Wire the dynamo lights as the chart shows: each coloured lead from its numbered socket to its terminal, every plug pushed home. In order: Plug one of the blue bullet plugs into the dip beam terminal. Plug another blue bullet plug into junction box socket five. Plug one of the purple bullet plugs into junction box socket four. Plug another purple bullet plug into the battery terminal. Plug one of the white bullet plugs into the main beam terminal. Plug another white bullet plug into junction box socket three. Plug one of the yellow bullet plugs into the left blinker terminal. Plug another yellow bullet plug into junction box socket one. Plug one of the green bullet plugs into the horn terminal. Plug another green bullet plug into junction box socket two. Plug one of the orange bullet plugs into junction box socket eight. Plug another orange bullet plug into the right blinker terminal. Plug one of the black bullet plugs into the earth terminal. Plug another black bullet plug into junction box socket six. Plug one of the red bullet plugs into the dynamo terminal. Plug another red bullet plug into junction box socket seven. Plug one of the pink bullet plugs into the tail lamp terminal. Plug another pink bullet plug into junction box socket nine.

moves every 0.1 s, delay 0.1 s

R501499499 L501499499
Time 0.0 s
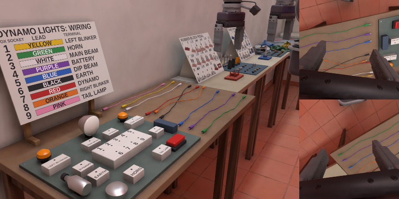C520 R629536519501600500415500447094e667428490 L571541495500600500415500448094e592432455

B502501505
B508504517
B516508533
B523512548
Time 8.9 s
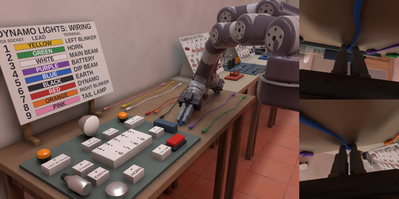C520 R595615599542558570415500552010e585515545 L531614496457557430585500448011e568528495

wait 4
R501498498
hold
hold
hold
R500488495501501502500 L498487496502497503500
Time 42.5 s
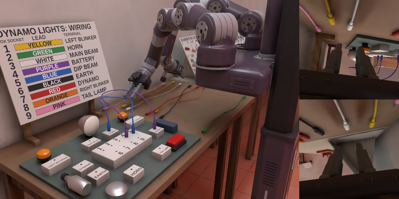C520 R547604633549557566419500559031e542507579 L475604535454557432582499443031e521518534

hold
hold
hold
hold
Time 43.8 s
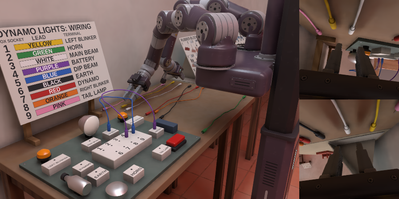C520 R547607632548558566419500559031e541510579 L474606535453557433582500443031e520521533

R499515500 L500515499
R500515499 L500515499
R501511499500499500500 L500512499
R500507499 L500508499
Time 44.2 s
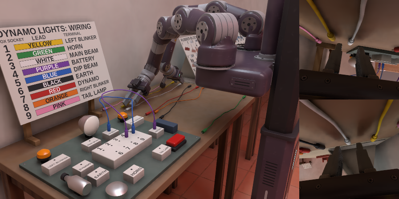C520 R547613633548557566419500559031e541516579 L474612535452557433581500442031e520527533

R500503499
hold
hold
L501500498
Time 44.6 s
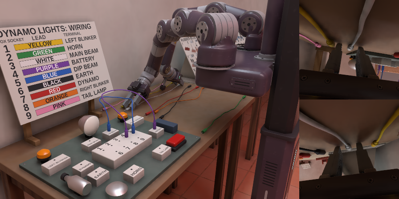C520 R546614633548558566419500558031e541517579 L474614535452557434581500442031e520528533

R501499499500500500468 L501500498500500500468
hold
hold
hold
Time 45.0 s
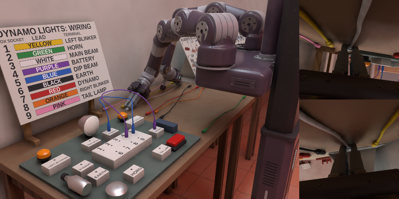C520 R547614633548558566419500558011e541517579 L474614535452557434581500442010e520528533

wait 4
R501498498 L501499499
hold
hold
hold
R500491497501501502500 L502487496501498503500
R500483496502502503500 L503476493504495507500
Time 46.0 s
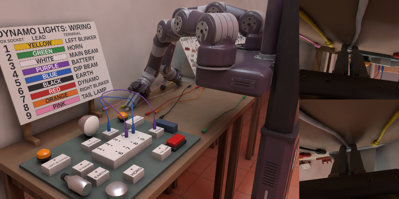C520 R547613632547558567419499558011e541515579 L475612534452557433582502442010e521526533

R500480493503504506500 L502473493510491513500
R499482492505506510500 L501475493514488518500
R498482492506508512500 L500477494517487519500
R497483491506509513500 L500480495520488518500
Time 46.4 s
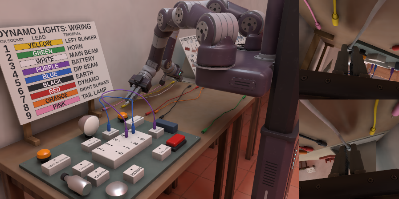C520 R546606630545559567424487563011e541506577 L475603532449558436586527456010e521512532

R496484490506509515500 L499482495522489517500
R495484489506509516500 L498483495523490515500
R495483489506510517500 L498484495523490513500
R494483488505511518500 L499483495524490511500
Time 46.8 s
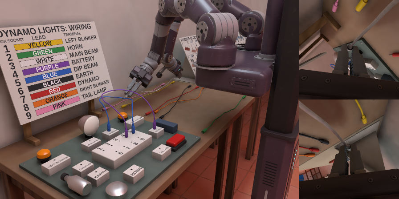C520 R544598625539563567441461571011e542497574 L474595530443566450579560489010e522497528

R492481484505511520500 L498481494527492507500
R490477480505511522500 L497479492528494503500
R487473475504512524500 L496477490528495498500
R485472471502512525500 L496475489528496495500
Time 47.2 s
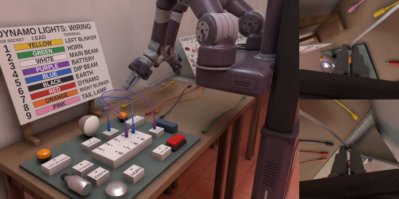C520 R540590619530569566466443575011e546484567 L473587528443577471575563519010e521479515

R483472469501511526500 L495475488528494493500
R481473467500511526500 L495476487527493492500
R479473463498511527500 L493476486526493491500
R478474460496510527500 L492477485524495490500
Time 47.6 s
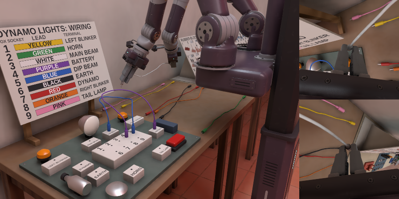C520 R532579605512576564504435576011e553470556 L471577523453588502578541548010e521464494

R477475457494508526500 L491477484520501490500
R475476455492506524500 L491478483516507492500
R474478452490504523500 L490479482514511494500
R473479451489504522500e518482480 L489481481513512495500
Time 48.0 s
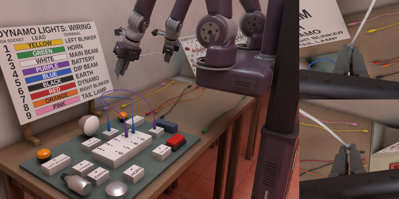C520 R521568586488581557536450579011e563460545 L467567515466589529584515552010e519457478

R474482451488504520500 L489484480511513495500
R473485449487503518500 L488486479510513496500
R474487448486501516500 L488489478508514497500
R475488448487499514500 L487490478505514499500
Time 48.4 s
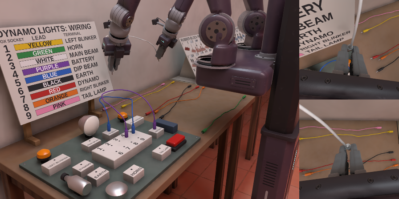C520 R508560561465583542552480583011e569455537 L460560505482584551595501532010e512456468

R475491448489496511500 L487492477503511500500
R475493448491493508500 L486494476503507501500
R478495454494492506500 L487497478502501501500
R482497462497493504500 L489498482
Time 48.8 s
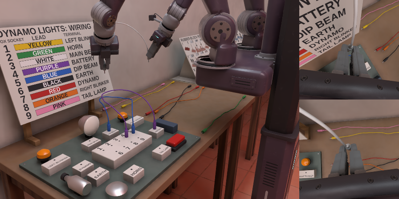C520 R498557542452583530549497587011e569456531 L455557495488582556598500522010e507458461

R491498479498495503500 L495499491500498500500
R498498493
R501499500
hold
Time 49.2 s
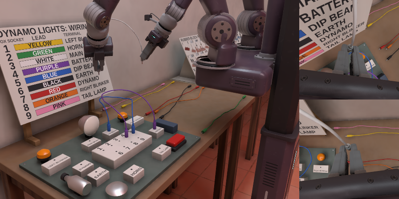C520 R494557534448582525544501590011e568457529 L452557492487582556597500524010e506459460

hold
hold
hold
R502499501 L502498501
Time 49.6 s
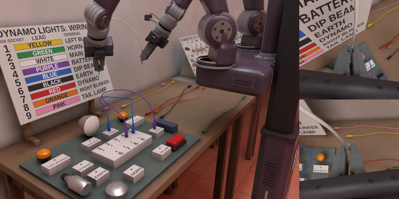C520 R494557534448582525544500590011e568457529 L452557492487582556597500524010e506459460

R502499502
L502499501
hold
hold
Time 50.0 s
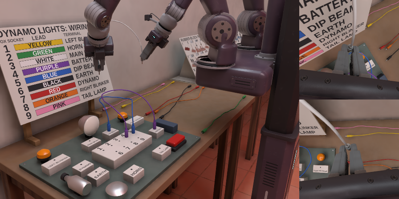C520 R494557535448582525544500590011e568457529 L452557492487582556597500524010e506459460

hold
hold
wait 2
B496503500
B488509500
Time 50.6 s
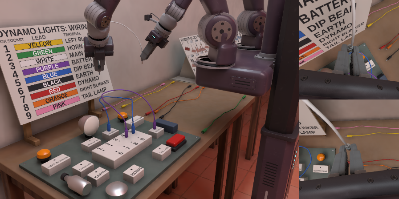C520 R494557535448582525544500590011e568457528 L452557492487582556597500524010e506459459

B479516499
R503498495 B471522499
R503498495501500500500 B463527499
B457532499
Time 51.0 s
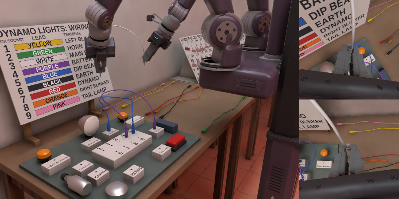C520 R499557520448582525544500590011e573457514 L457557478487582556597500524010e511458445

B453535499
B450537499
B448539499
B447540499
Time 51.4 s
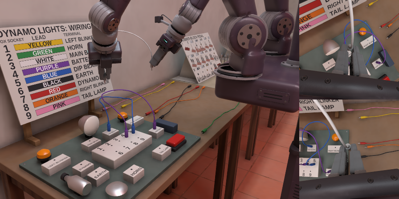C520 R507557494449582526544500590011e581457488 L465557452487582556597500523010e519459420

B448539499
B450536499
B454533499
R501500503 B460530499
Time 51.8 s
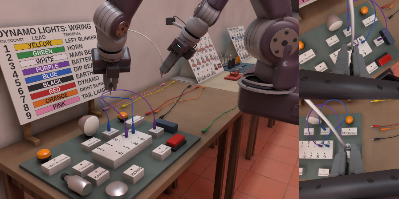C520 R514557471449582526545500590011e589457462 L472557429487582556597500523010e527459394

B466526499
B474520500
B481514500
B490507500
